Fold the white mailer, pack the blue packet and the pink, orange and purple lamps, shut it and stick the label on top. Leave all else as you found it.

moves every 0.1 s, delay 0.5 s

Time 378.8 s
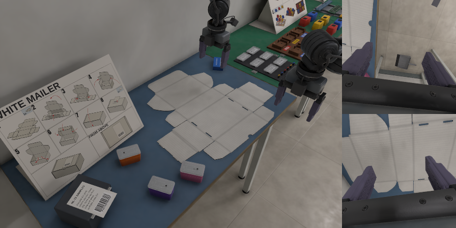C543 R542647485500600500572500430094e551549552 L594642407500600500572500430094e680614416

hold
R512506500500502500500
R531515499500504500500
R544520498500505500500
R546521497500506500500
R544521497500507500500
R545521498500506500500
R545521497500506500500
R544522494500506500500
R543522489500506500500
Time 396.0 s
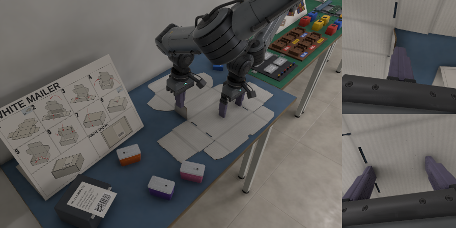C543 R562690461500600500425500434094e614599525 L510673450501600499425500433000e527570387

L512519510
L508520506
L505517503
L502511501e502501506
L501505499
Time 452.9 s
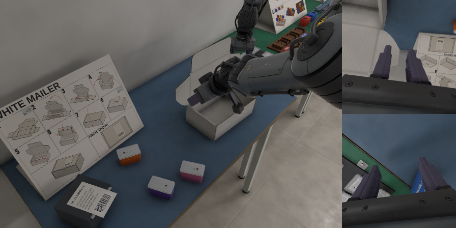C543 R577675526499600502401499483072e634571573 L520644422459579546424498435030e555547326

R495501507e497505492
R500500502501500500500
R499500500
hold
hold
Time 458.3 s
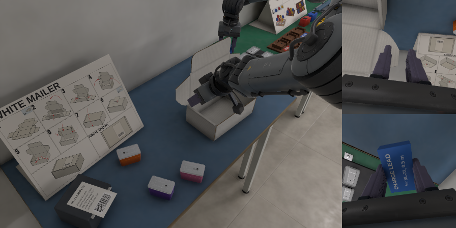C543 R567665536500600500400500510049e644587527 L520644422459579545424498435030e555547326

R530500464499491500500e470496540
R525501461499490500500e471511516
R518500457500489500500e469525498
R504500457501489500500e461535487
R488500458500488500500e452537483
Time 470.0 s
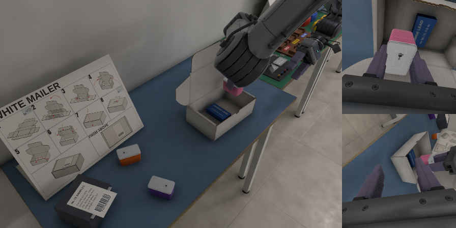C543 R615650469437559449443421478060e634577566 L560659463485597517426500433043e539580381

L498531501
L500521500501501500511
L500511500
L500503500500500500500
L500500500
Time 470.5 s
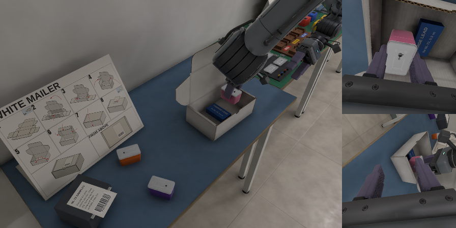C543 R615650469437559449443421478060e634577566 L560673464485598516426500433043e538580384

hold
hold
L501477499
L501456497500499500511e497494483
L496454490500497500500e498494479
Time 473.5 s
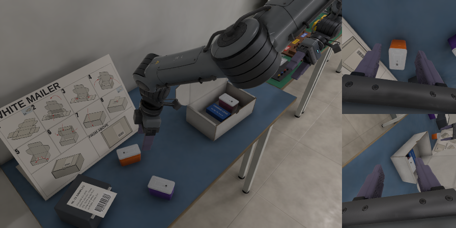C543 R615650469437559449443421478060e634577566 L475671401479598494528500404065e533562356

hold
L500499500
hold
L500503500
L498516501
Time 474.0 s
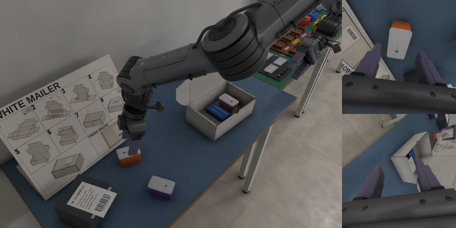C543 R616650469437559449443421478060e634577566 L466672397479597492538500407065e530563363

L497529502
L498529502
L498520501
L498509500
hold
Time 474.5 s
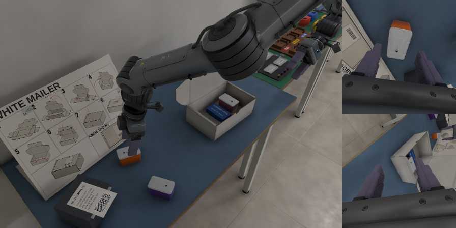C543 R615650469437559449443421478060e634577566 L466673397479597492538500407065e530563363

hold
L500500499500500500496
hold
L500500500
hold
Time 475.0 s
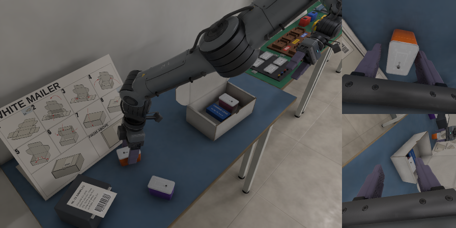C543 R615650469437559449443421478060e634577566 L465684398479597492538500407065e529568374

L500500500500500500496
hold
L500500500500500500496
hold
L500500500500500500496
hold
L500500500500500500496
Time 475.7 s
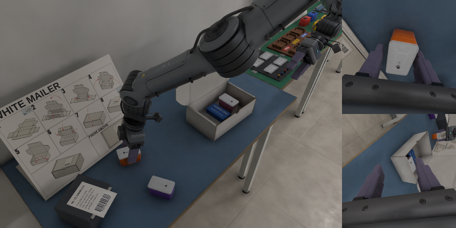C543 R615650469437559449443421478060e634577566 L465684398479597492538500407057e530568374

hold
L500500500500500500496
hold
L500500500500500500496
hold
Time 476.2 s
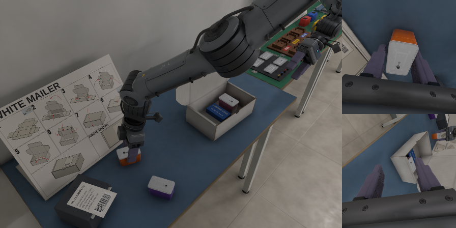C543 R615650469437559449443421478060e634577566 L465684398479597492538500407049e530568374

L501497500
L502481501e497489483
L502464501e496481472
L501456500
L503458500
L502474501
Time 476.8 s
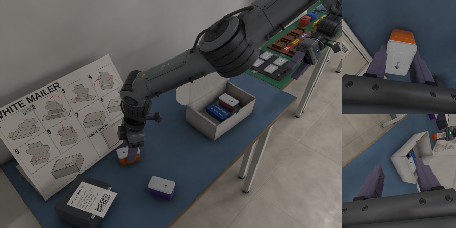C543 R615650469437559449443421478060e634577566 L465684398479597492538500407043e530568374

hold
hold
hold
L517499506500507500500
L535498513500515500500
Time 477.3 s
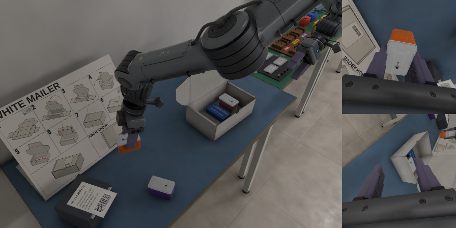C543 R615650469437559449443421478060e633577566 L466666398479597492538501407043e529560360

L543498514500518500500e512496477
L541498515500517500500e510495481
L539497515500517500500
L541498515500518500500
L541498514500518500500
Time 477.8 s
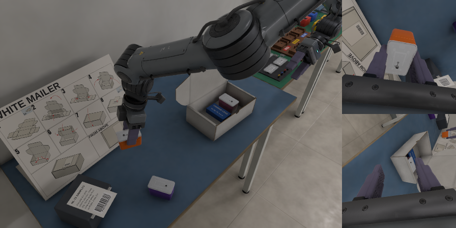C543 R615650469437559449443421478060e634577566 L469664399479598493533500406043e530560358

L541498515500517500500
L539498517500517500500e505499494
L539498518500517499500e502499497
L536497520500517499500e501502500
L535498522500517500500e500504503
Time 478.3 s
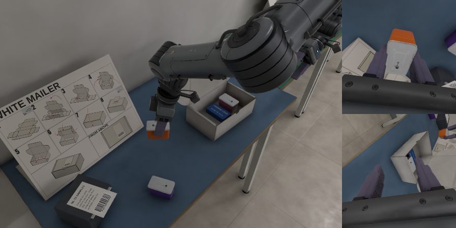C543 R615650469437559449443421478060e633577566 L492663408477597500500500400043e537558347

L532498526500517500500
L530497529500518500500
L529497532500518500500
L528498533500517500500
L527498533500517500500e490510523
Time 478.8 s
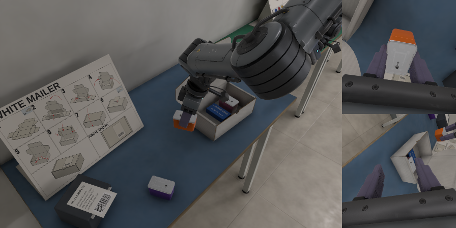C543 R615650469437559449443421478060e633577566 L514661417479597507466500406043e539558344

L526498531500516499500e490508524
L515498519500510499500e494505515
Le498501504
L500500499
hold
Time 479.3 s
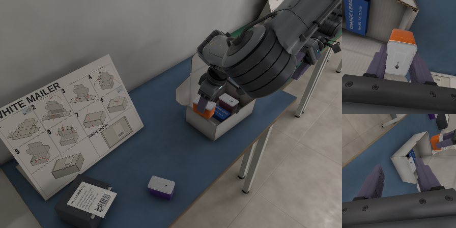C543 R615650469437559449443421478060e634577566 L531660434482597514437500422042e537563352

L500503501
L498519502
L497536503
L498543503e504513512
L497541502e503511514
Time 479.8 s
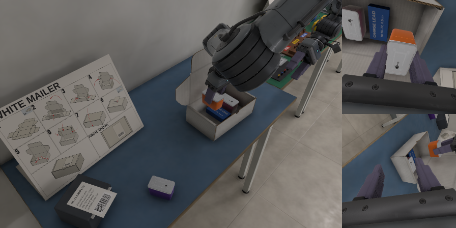C543 R615650469437559449443421478060e634577566 L538659443486598517426500433042e534566359

L498531501e504509511
L500521501500500501511e503507507
L500511500
hold
hold
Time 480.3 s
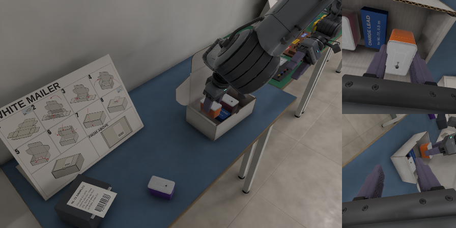C543 R615650469437559449443421478060e634577566 L537673444486598516426500433042e536570363

hold
hold
L501479499
L501458497500500500512e495485482
L498455490500499500500e495481479
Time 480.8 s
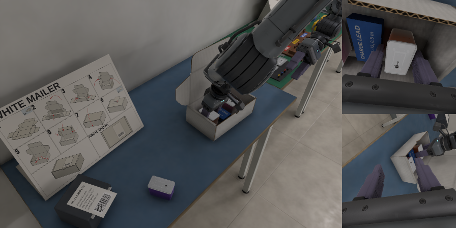C543 R615649469437559449443421478060e634577566 L537683444485597516426500433053e537574367

L495462483500498500500e498481476
L489480471500495500500e503482472
L481497461500493499500
L477503458500492499500
L476504458500492500500
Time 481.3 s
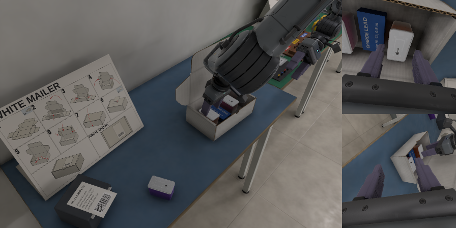C543 R615649469437559449443421478060e634577566 L537671443485597517426500433053e536570363

L477505459500492500500e510484476
L477505458500492500500e509484479
L476505458500493500500e511486480
L476505458500493500500e511488483
L477505459500492501500e510489485
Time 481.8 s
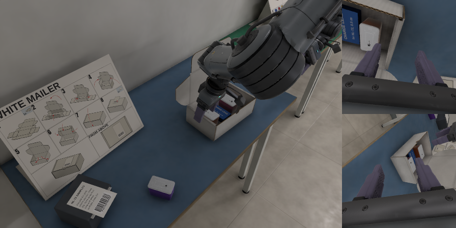C543 R615650469437559449443421478060e633577566 L528665425483597515434500425065e539561347

L477505459500492501500e508490488
L478505458500492500500
L477504458500492500500
L477505459500492500500
L477505459500492500500
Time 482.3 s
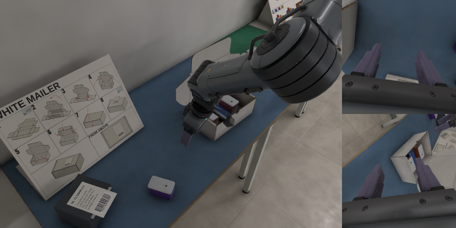C543 R615649469437559449443421478060e634577566 L515667401481597513446501416065e545553335

L477505459500493500500
L479504461499493500500e499496499
L487502476
L495501493500499500500
hold
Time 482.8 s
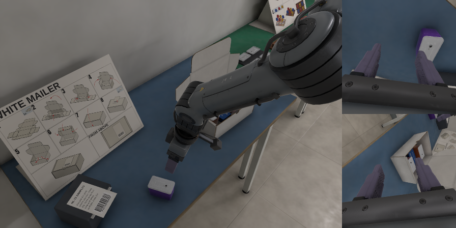C543 R615650469437559449443421478060e634577566 L502670378479597510460500408065e549548330

hold
L499515502
L498530503500499500500
L499530505
L498520502
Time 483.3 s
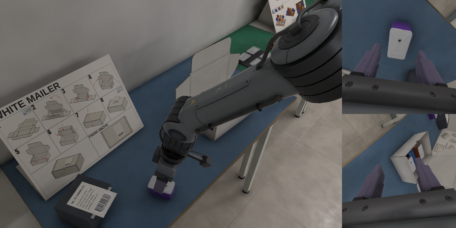C543 R615650469437559449443421478060e634577566 L495672365479597508467500406065e549547329

L499509500
L500503500
hold
L500500500500500500496
hold
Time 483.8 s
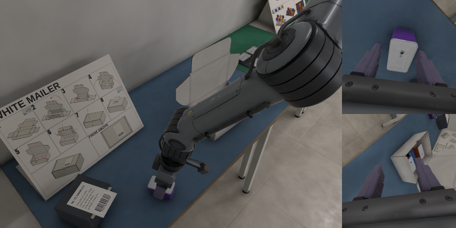C543 R615650469437559449443421478060e634577566 L494683366479598508468500405065e547554334

hold
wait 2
L500499500500500500496
hold
L500500500500500500496
hold
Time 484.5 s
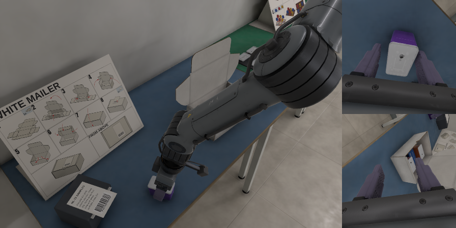C543 R615650469437559449443421478060e634577566 L494684366479597507468500405065e546556336

L500500500500500500496
L500500500
L500500500500500500496
hold
L500500501500500500496
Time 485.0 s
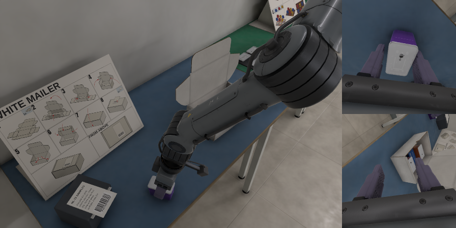C543 R615650469437559449443421478060e634577566 L494684366479597507468500405053e546555336

hold
L500500500500500500496
hold
hold
L500497500
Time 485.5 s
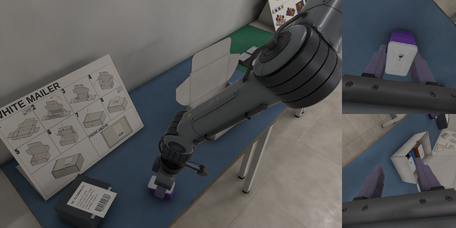C543 R615650469437559449443421478060e634577566 L494684366479597507468500405043e546555336

L501481499
L502464499e506475481
L503456497e508471479
L503459499e510475482
L502476500
L500493500
hold
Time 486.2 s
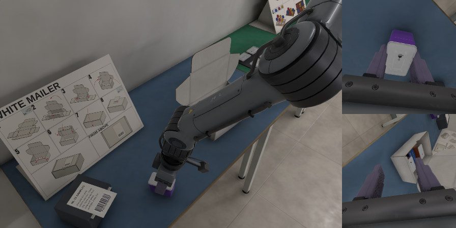C543 R616650469437559449443421478060e634577566 L494678366479597507468500405043e547553334

L500500500
L502498502
L510491515500502500500
L518484530500505500500
L524488539500507500500
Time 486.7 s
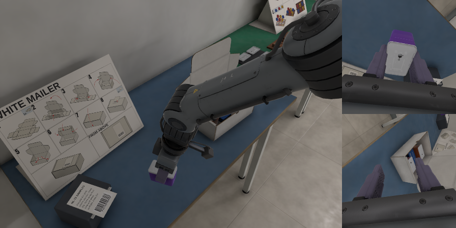C543 R615650469437559449443421478060e634577566 L495664365479597507468500405043e551543326

L526496543500508500500
L528500545500508500500e492508508
L528500544500507500500e489509510
L527499544500507500500
L527500544500508500500
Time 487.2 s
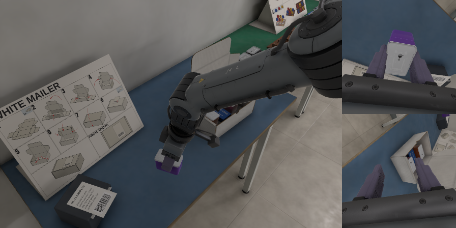C543 R615650469437559449443421478060e634577566 L501659374479597508463500407043e552542325

L527500544501507500500
L528500544501507499500e486516520
L527500544500508500500e484517525
L527500544500507500500e485519527
L528500544500507500500
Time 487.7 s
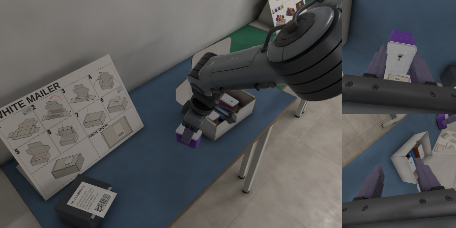C543 R615650469437559449443421478060e634577566 L516659399480597511450500414043e548547330

L527500544500508500500
L527500544500507500500
L528500544500507500500e490522540
L528500544500508500500
L524500541500507500500
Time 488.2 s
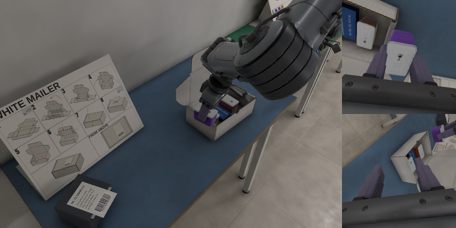C543 R615650469437559449443421478060e634577566 L532659424482597514438500421043e540556342

L515499525
L505499507500501500500
hold
hold
L498516503e499501504
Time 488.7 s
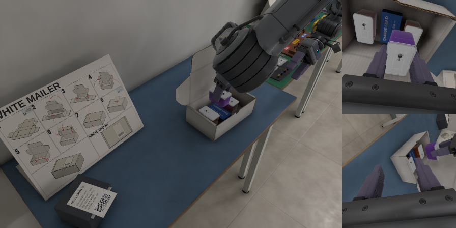C543 R615650469437559449443421478060e634577566 L547659449484597517427500432043e535569362

L496532504e499503508
L497534503e501504509
L498530501
L500523501
L500516500500500500511
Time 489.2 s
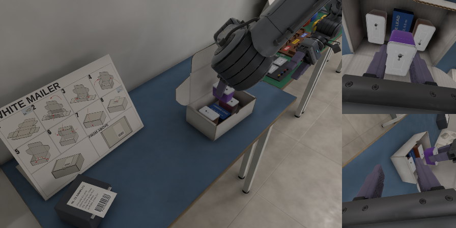C543 R615650469437559449443421478060e634577566 L549660453485597517426500433043e535573369

L499508500
hold
hold
hold
hold
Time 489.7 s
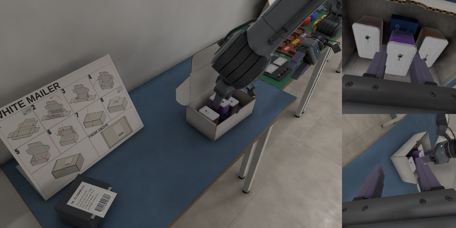C543 R615650469437559449443421478060e634577566 L548676454485597517426500433043e536575373

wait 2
L500485499
L501470499e496493492
L502467497e496493491
L504470496e499495491
L504482496
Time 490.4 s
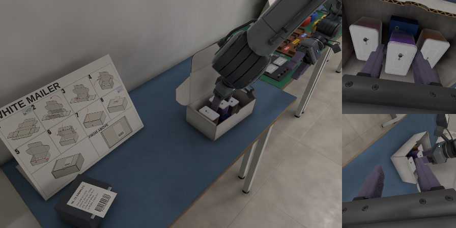C543 R615650469437559449443421478060e634577566 L548677454485597517426500433054e537576374

hold
hold
L500500501
hold
hold
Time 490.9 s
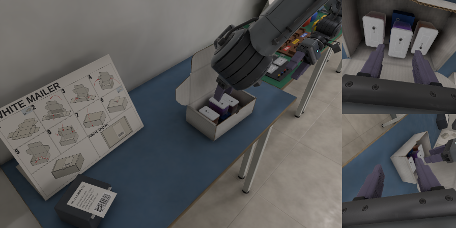C543 R615649469437559449443421478060e633577566 L549663453485597517426500433054e535573369

R500496500e500497500 L500496500e499496500
R500489500e500490500 L500489500e499489500
R500482500e501483500 L500482500e500483500
R500477500e501479501 L500477500e500480499
R500476500e501479501 L500476500e500480499
R500479500e500480500 L500479500e500481500
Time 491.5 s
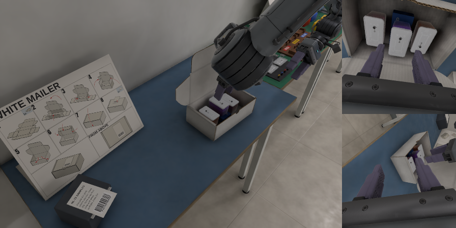C543 R615650469437559449443421478060e634577566 L549662453485597517426500433054e536573369

R500481500e500481499 L500482500e500481500
R500480500e500481499 L500481500e500481500
R500480500e500481499 L500480500e500480500
R499481500e500480499 L500481500e500480500
R499480500e500480499 L500480500e500480500
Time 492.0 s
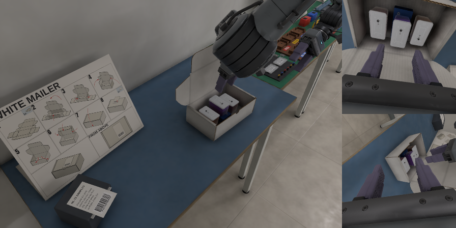C543 R615639469437559449443421478060e634568566 L549652453485597517426500433054e535564369

R500480500e500480499 L500480500e500480500
R500484500e500481498 L500484500e500480500
R500491500e500486497 L500491500e500484501
hold
L500499500
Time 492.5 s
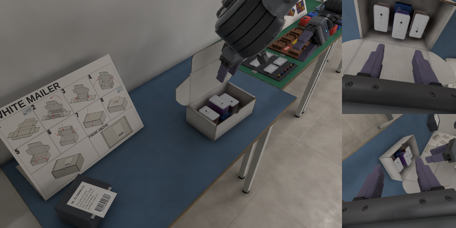C543 R615628469437559449443421478060e634557566 L549641453485597517426500433054e535553369

hold
hold
hold
B497501498
B488506492
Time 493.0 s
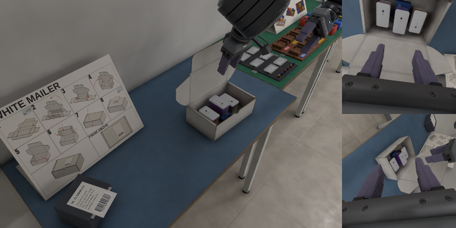C543 R615621469437559449443421478060e633549565 L549634453485597517426500433054e536544369

B475513483
B463519475
B455523470
B451525468
B452525468
B459522471
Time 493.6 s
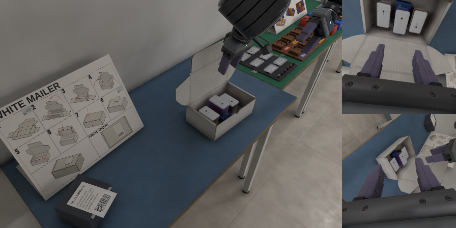C543 R617621468437559450443421478060e637549564 L550634452485597517425500434054e537544369

B469516478
B481509487
hold
hold
hold
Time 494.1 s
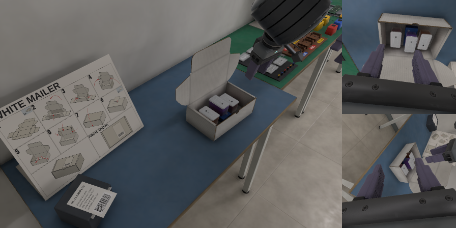C543 R642621451432559457441421485060e672549545 L574634444487597518418500442054e550544362

hold
hold
hold
hold
R499502498500499499500
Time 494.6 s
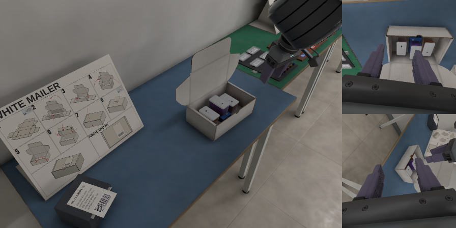C543 R651621445430559460441421488060e685549537 L582634440488597519416500446054e555544360

R497505494501498498500
R494508490503496497500e500502496
R493511485504494496500e501502496
R491514482504491495500e499505495
R489516478505488494500e497506494
R487516477506486494500e496506493
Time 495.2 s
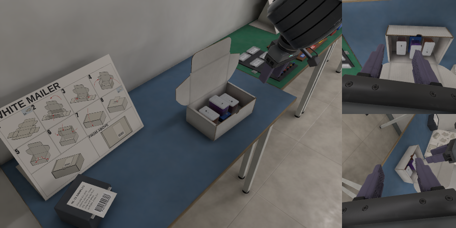C543 R650621444430559460440421487060e684549537 L582634440488597519416500446054e555544360

R486514475507483494500e496507492
R485512476508479495500e495508491
R484510479509476496500e495507491
R483507483509474496500e495508490
R483505489510472498500e494508490
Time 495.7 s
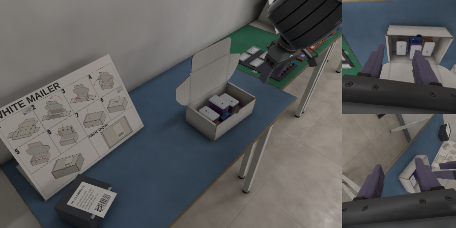C543 R646628436441568456437428473060e684551534 L582634440488597519416500446054e555544360

R483502496510470500500e494508490
R483500503511469501500e494507490
R482498512512468502500e493507489
R481497519513468503500e494507489
R481497526514469503500e494507489
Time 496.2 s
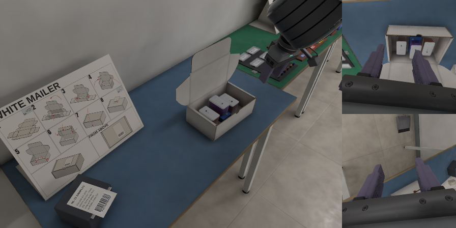C543 R637635423468580449450440438060e681555529 L582634440488597519416500446054e555544360

R481496531514470504500e494506490
R481495535514472504500e496505491
R482495537514475503500
R483495536513478503500
R485495534512481503500
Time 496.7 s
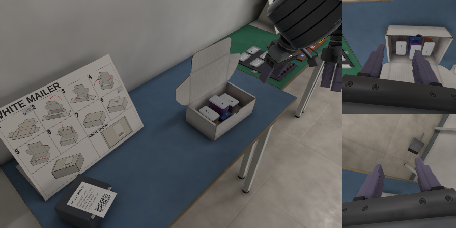C543 R627635427494590458499457410060e678559523 L582634440488597519416500446054e555544360

R487495530511484502500
R490495524509487501500
R493496517506491501500
R495498510504495501500e498502497
R498499505e498502496
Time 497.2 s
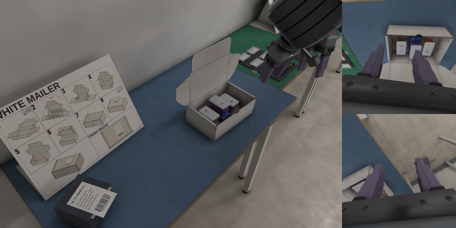C543 R617632446503598482549483414060e676562519 L582634440488597519416500446054e555544360

Re500500498
hold
hold
R486505515500500500496 L483502494499508500496
R472510531 L466503488497516500500
